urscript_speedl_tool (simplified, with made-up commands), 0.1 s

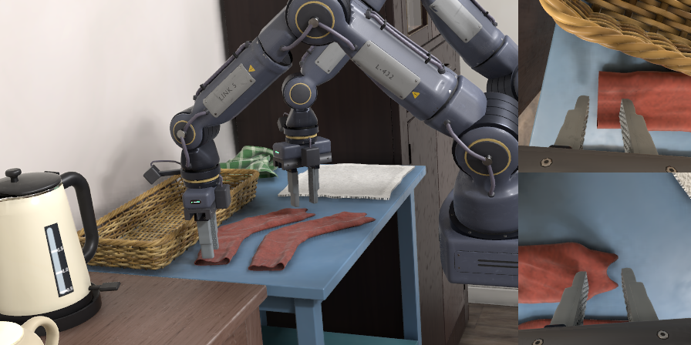R 43 523 1694, -4 100 -2, 89 4 45, 32. L -139 524 1455, 0 100 4, 17 -4 99, 30. Base. Camera 1337, -3 26 96, 100 10 0

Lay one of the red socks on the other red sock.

right: speedl(in_tool([0.004, 0.001, 0.024, -0.04, 0.02, -0.04]), a=5)
right: rq_move(180)
left: speedl(in_tool([-0.001, -0.004, 0.026, 0.00, 0.00, 0.00]), a=5)
left: rq_move(186)
set_base([0.000, 0.000, 0.00])
